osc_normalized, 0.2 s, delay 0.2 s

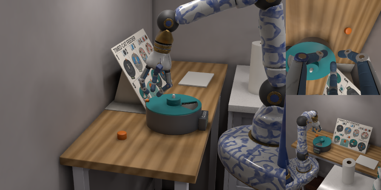R 390 269 163, 17 12 -98, 97 15 18, 29, tips 0 -25 144, 19 11 143, -19 11 143. Base. Camera -460 1245 641, 63 -69 -36, -74 -67 -2

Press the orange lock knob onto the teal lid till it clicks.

[0.112, 0.206, -0.183, -0.072, 0.095, 0.046, 0.35, 0.000, 0.000, 0.000, 0.000, 0.000, 0.000, 0.000, 0.000, 0.000, 0.000, 0.000, 0.000]
